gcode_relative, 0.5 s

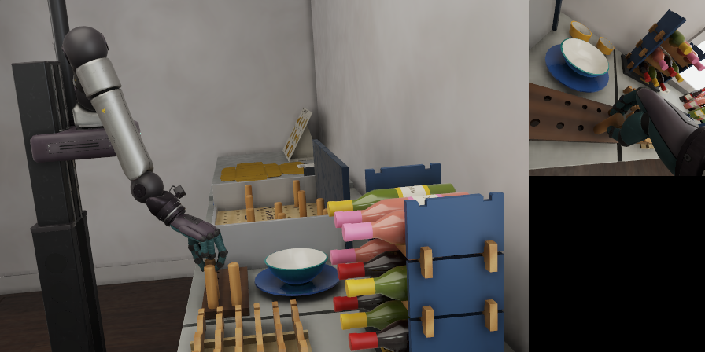R 377 -399 105, 10 -3 -99, 94 -33 10, 18, tips 15 29 124, 24 62 125, 6 63 125, -10 40 64, -21 39 58. Base. Camera 497 -1664 556, 2 98 -19, 100 -4 -8

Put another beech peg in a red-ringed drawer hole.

G91 G1 X1.4 Y2.2 Z54.0 A0.0 B0.1 C0.5 S2.8
M100 (index) 0.6 -1.5 0.4
M100 (ring) 0.1 -0.1 -3.9
M100 (little) -0.4 1.1 -2.3
